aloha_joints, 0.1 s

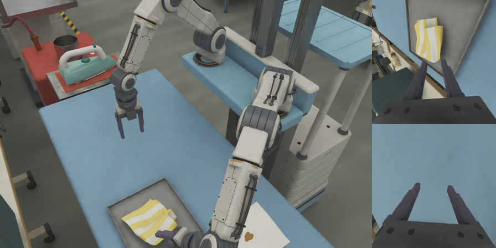R joints -14 38 105 0 37 -69, 701 -77 911, 0 0 -100, -99 12 0, 65. L joints 35 68 56 43 76 -34, 810 355 917, 21 -65 -73, -23 69 -69, 33. Torso joints 731. Camera 969 711 1745, -39 -60 -70, -84 54 0
[0.603, 1.178, 0.972, 0.745, 1.334, -0.594, 0.41, -0.251, 0.670, 1.829, 0.004, 0.643, -1.207, 0.81, 0.731]

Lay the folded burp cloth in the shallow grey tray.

[0.548, 1.012, 1.188, 0.701, 1.158, -0.415, 0.47, -0.251, 0.670, 1.829, 0.004, 0.643, -1.207, 0.81, 0.731]
